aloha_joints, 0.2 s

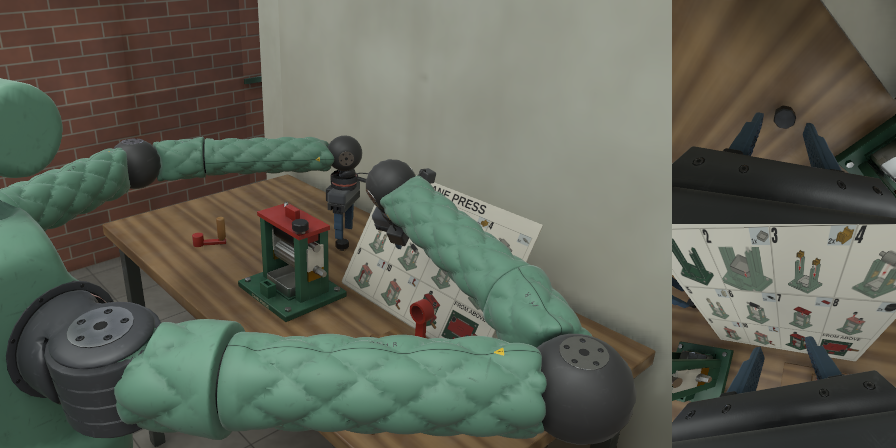R joints 96 65 -86 125 -112 76 58, 736 -292 204, 57 6 -82, 9 -100 -1, 58. L joints 88 20 -88 68 -93 90 -28, 965 46 57, 0 0 -100, -97 -24 0, 56. Torso joints 564. Base. Camera -270 -845 784, 73 54 -42, 60 -80 0
[1.534, 0.348, -1.543, 1.182, -1.617, 1.565, -0.491, 0.51, 1.677, 1.132, -1.505, 2.185, -1.953, 1.324, 1.008, 0.53, 0.564, 0.000, 0.000, 0.000]

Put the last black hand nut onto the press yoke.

[1.527, 0.351, -1.546, 1.185, -1.621, 1.558, -0.490, 0.51, 1.677, 1.132, -1.505, 2.184, -1.953, 1.324, 1.007, 0.53, 0.564, 0.000, 0.000, 0.000]
